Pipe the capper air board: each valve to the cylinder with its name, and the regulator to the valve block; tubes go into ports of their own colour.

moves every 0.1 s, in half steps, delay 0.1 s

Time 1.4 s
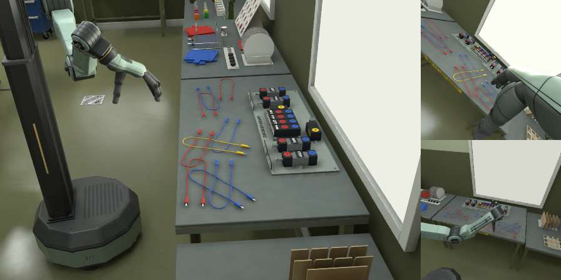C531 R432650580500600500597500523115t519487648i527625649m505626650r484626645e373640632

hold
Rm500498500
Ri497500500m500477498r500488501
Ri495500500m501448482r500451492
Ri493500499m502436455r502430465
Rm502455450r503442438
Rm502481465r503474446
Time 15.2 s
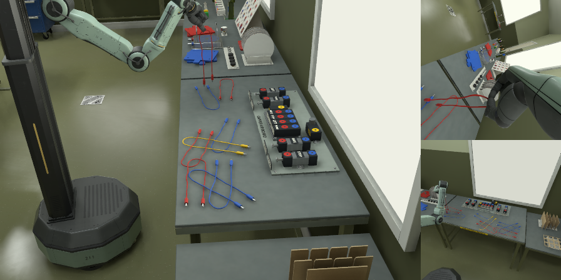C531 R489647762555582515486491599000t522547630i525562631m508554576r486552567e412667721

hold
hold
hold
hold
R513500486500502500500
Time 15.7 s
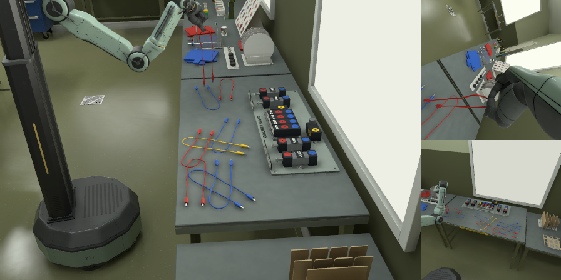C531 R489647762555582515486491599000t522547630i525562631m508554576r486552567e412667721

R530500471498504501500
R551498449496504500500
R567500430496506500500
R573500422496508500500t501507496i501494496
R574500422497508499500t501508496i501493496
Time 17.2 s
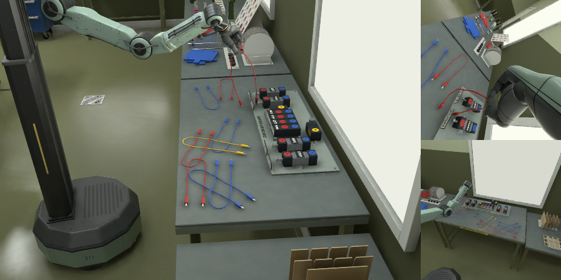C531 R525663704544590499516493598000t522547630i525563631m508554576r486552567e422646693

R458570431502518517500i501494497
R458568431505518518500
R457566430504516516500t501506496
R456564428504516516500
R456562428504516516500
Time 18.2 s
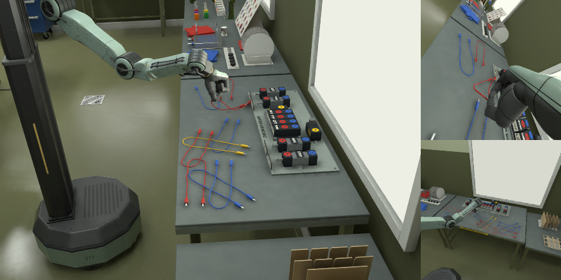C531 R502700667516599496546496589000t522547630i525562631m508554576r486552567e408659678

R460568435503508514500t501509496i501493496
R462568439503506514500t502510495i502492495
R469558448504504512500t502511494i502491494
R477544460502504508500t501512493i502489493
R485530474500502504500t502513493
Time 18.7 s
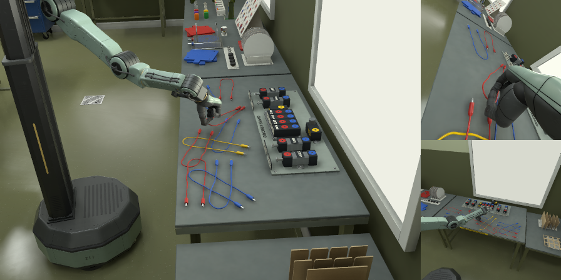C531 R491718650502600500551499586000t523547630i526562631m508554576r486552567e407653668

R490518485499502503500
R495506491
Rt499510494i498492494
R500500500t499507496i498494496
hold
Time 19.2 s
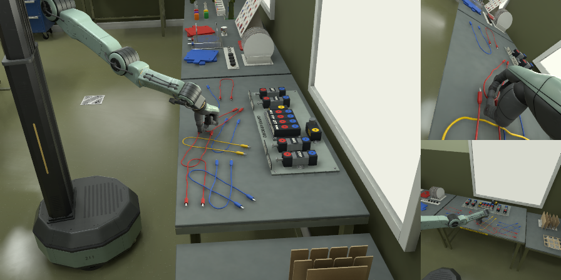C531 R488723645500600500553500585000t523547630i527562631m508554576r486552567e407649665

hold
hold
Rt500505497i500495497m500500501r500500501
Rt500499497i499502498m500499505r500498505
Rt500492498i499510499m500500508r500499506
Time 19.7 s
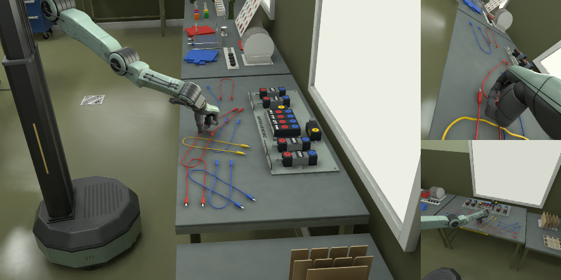C531 R488723646500600500553500585000t522547630i525563631m508554576r486552567e407649665

Rt500489500i498514500m500499511r500497509
Rt500491501r500498508
Rm500499505
Ri500501500
Rm500500501
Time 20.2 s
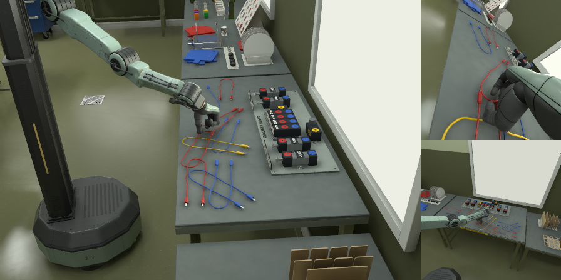C531 R488723646500600500553500585008t522537629i523577631m508552588r487548579e407649665

R500494500
R500484500
R500470500
R501456502
R501438502
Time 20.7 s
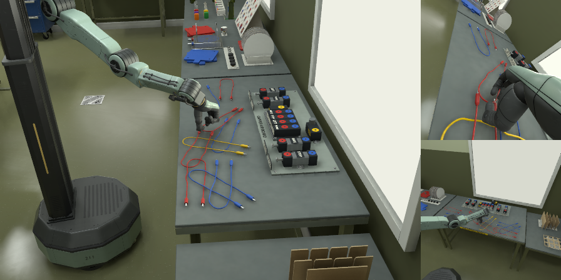C531 R488718645500600500553500585009t522536629i524577631m508552589r487548580e407651666

R500416500
R498404501
R500400500
R500408500
R500424500
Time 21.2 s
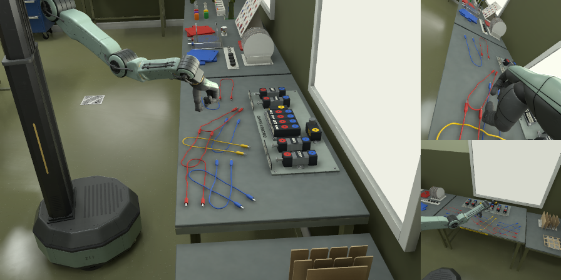C531 R488694645501600499553500585009t522536629i524577631m508552589r487548580e406651666

R500446500
R500468500
R500484500
hold
hold
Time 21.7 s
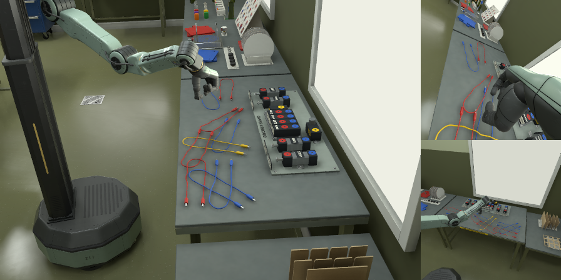C531 R488683645500600500553500585009t522536629i524577631m508552589r487548580e408647665

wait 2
B500500497
B500500486
R500498500 B500500472
R498498496 B500500464
B500500468
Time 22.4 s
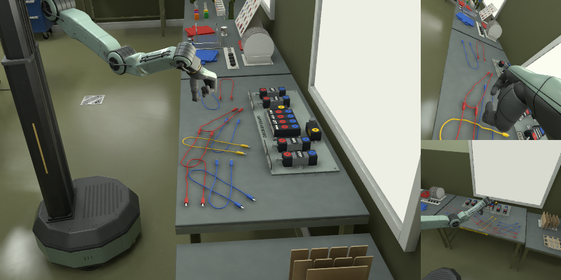C531 R485683639500600500556501583009t522536629i524577631m508552589r487548580e406647661

B500500480
R503500505 B502500491
B508500491
B516500482
R501502497 B524499471
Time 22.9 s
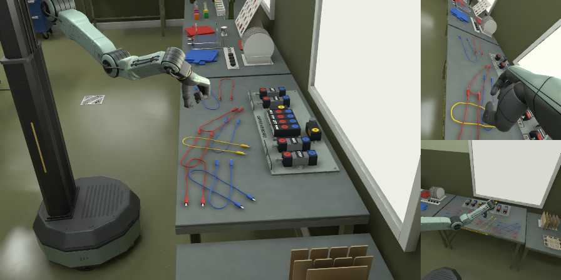C531 R480683626500600500562500578009t522536629i524577631m508552589r487548580e403647654

B532499461
R500502496 B538498454
B543498447
B547498443
B550497441
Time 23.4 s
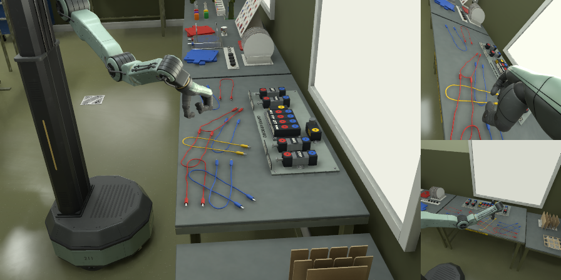C531 R482683601500600500574500567009t522536629i524577631m508552589r487548580e411647641

B551497437
B550497439
B549497442
B546497445
B541498450
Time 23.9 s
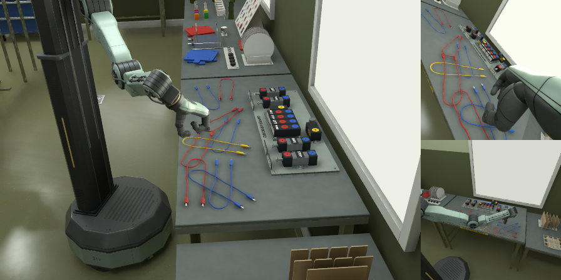C531 R478683561500600500589500546009t522536629i524577631m508552589r487548580e420646617

B535498458
B529499465
B522499474
R502498504 B514499484
B505499493
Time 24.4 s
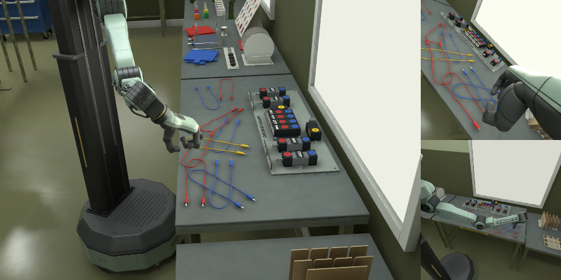C531 R472683541500600500594500533009t522536629i524577631m508552589r487548580e422646606

hold
hold
hold
R502502499
hold
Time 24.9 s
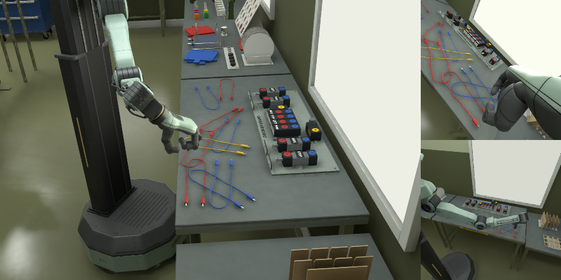C531 R472683541500600500594500533009t522536629i524577631m508552589r487548580e422647606

hold
hold
R515518490t500501500i500498500 B500500500
R529538478500504500500t500502499i500498499
R532542475502526499500t500501500i500499500
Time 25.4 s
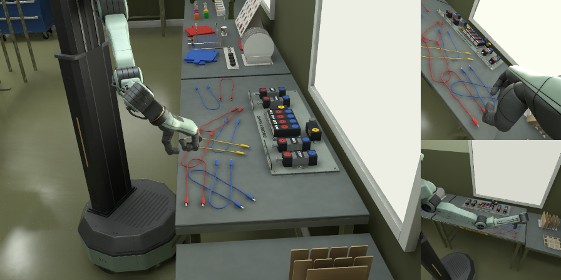C531 R473685539500600500594500533009t522536629i524576631m508552589r487548580e423645605

R529538474503552496500t500502499i500498499
R523534479503564496500t501505498i501495498m500500497r500500497
R519526484502566495500t501507497i502492497m500500496r500500496
R518524486502566495500t500498501i500502501m500500501r500500501
R518524486503568496500
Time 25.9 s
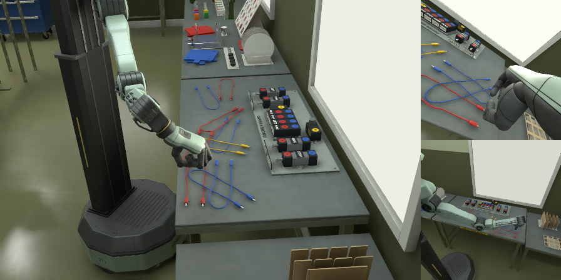C531 R481695533503600503599498489001t523542627i525571628m508552587r487548577e423655610

R516522487503568496500
R514522488503568496500
R515522490503566496500
R515520490503566496500
R515522490501568497500
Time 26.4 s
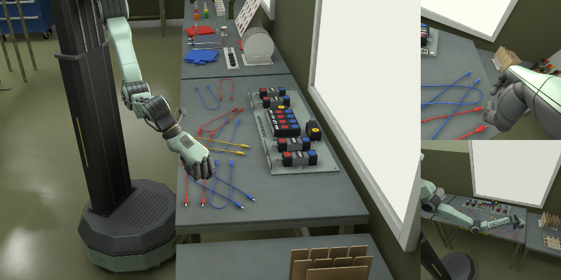C531 R486702530509600504568497427007t522538629i524575630m508552589r486548580e426670624

R514522488501568497500
R517522489503566496500
R517524489503564496500
R514526488501562497500
R511530486501560497500
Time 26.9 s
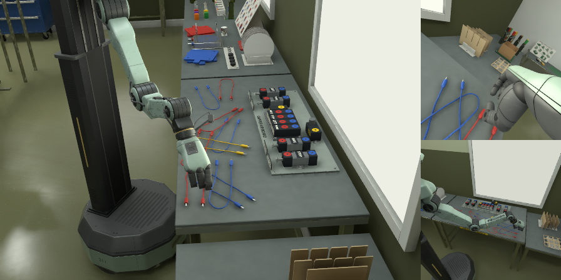C531 R490707527513599501518498402007t522538629i524575630m508552589r486548580e432672628

R507534483502548499500
R503536483502532499500
R497532486500516500500
R495522489
R497512495
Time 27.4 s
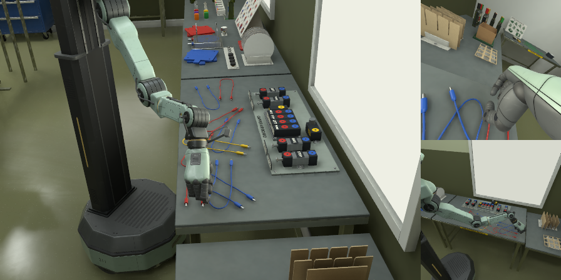C531 R491716522515599498481500402007t522538629i524575630m508552589r486548580e439667627

hold
hold
R517510498500492500500
R534520496500482500500
R543524496500478500500
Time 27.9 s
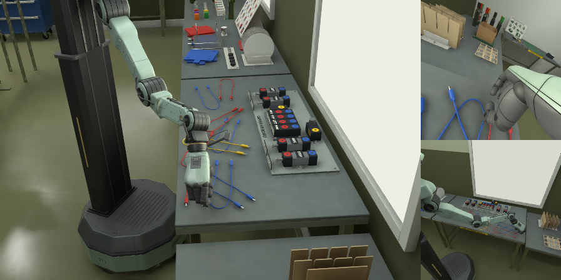C531 R492719521515599498483500401007t522538629i524575630m508552589r486548580e439666626

R538526496500478500500
R523528497
R506530499499496498500
R500518500
hold
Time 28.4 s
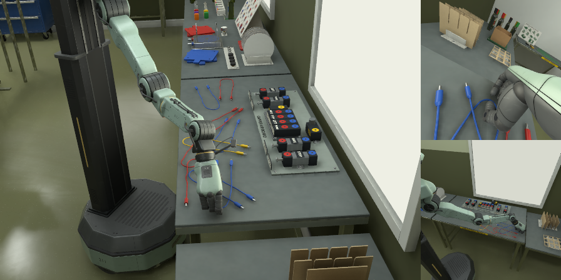C531 R500727520515599500498500400007t522538629i524575630m508552589r486548580e442660623

R500502500
R500502500t500502500i500498500
Rt500505500i500495500
hold
Ri501495500
Rt500502500i501495500
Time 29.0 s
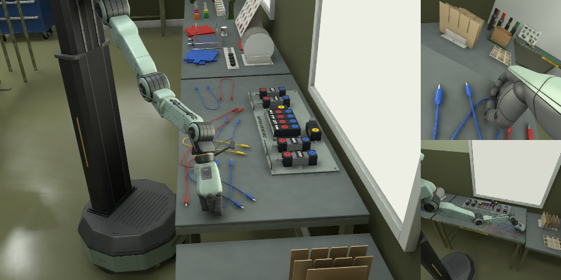C531 R500727520515599500498500400001t523541628i524571630m508552589r486548580e442660623

Rt500502500
Rt500503500i500495500
Rt500503500i500496500
Rt500503500i500496500
Rt500503501i501496500
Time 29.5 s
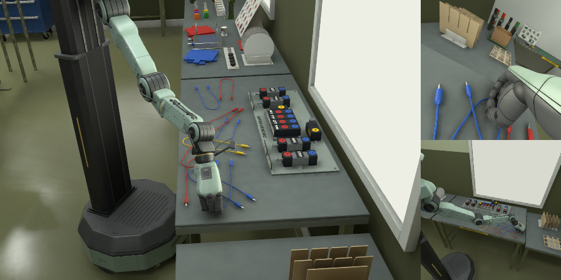C531 R500727520515599500498500400000t523545628i525564630m508552589r486548580e442661623

Rt500504500i501496499
Ri501496499
Rt500500499i500499499
Rt500503498i500496498m500500499r500500499
Rt500505497i501494496m500500496r500500496
Rt500507497i501493496
Rm500500496r500500496
